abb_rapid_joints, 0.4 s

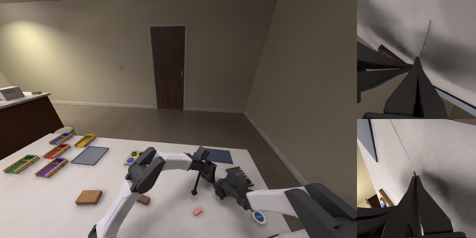R joints 16 -11 162 -20 80 -98, 385 -220 19, 66 37 -65, -57 -32 -76, 3. L joints 49 43 82 11 64 10, 367 -175 16, 8 -76 -65, 78 46 -43, 0. Camera -69 5 672, 87 5 -48, 5 -100 0
T_ROB_R: MoveAbsJ [16.3,-10.5,161.6,-19.8,80.3,-98.4], vmax, fine, tool0;
T_ROB_R: g_MoveTo 2.8;
T_ROB_L: MoveAbsJ [48.9,43.0,81.9,11.2,64.3,10.3], vmax, fine, tool0;
T_ROB_L: g_MoveTo 0.0;

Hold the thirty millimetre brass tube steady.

T_ROB_R: g_MoveTo 1.5;
T_ROB_L: MoveAbsJ [48.9,43.0,81.9,11.7,64.3,10.3], vmax, fine, tool0;
